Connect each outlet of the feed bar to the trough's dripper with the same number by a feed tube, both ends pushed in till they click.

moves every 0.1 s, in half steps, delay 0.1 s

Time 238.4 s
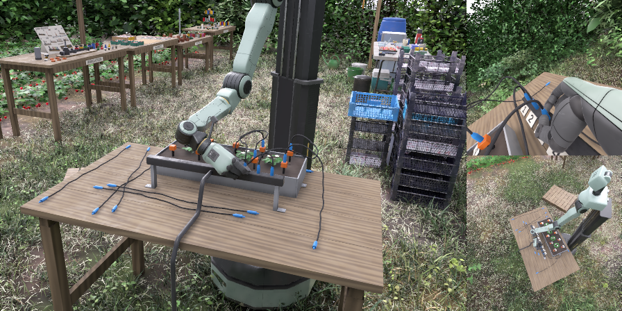C522 R518649590578556528530506405000t524543626i525566630m508554576r486552567e508590667

R501496502
R500496500
hold
hold
R500504500
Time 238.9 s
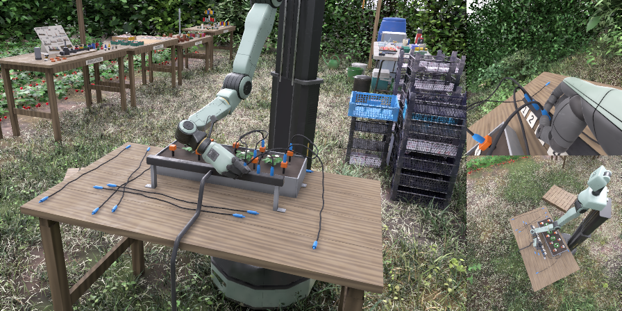C522 R518649590579555529529508405000t522543627i525566630m508554576r486552567e508590668

R500512500
R503516501
R505520502
R500520500
R496518499
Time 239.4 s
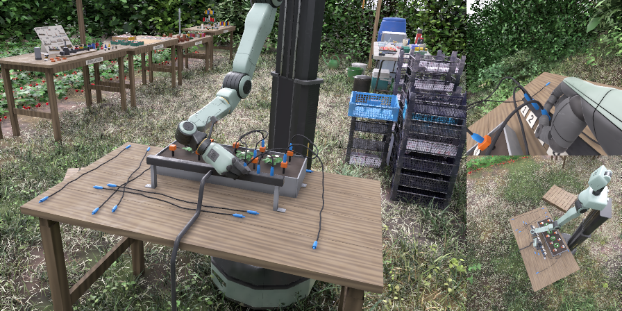C522 R519649590579555528529507405000t523543627i525566630m508554576r486552567e508589667

hold
R498516501
R498512501
R501506502t502518492i504482490
R501504502t500506498i501493497
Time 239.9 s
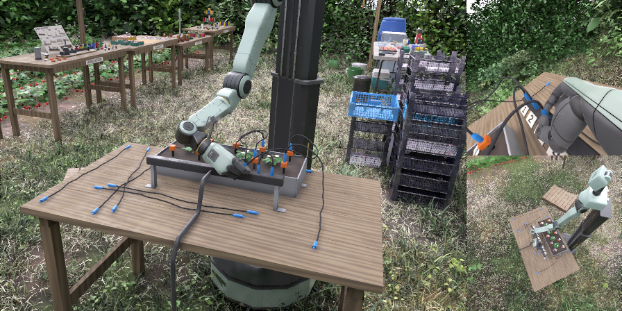C522 R519649590578555528530507405000t524542627i525566630m508554576r486552567e508589667

R500502500t501500500i500499500
Rt501499499i500500499
Ri500500499
R498504501t500500499i500500499
R494502500t500498500i500502499
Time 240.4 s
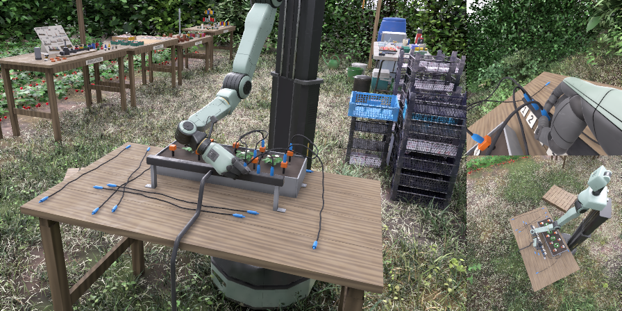C522 R518649590579555529529508405002t524540627i525568630m508554576r486552567e508590667

R484498497t500493503i499509500m500499504r500498503
R476494492t499497501i499506500m500499506r500498505
R466486487t499497500i499506500m500499507r500499506
R459482485t499499500m500500507r501499506
R459474485t499500500i500501500m500500506r501499506
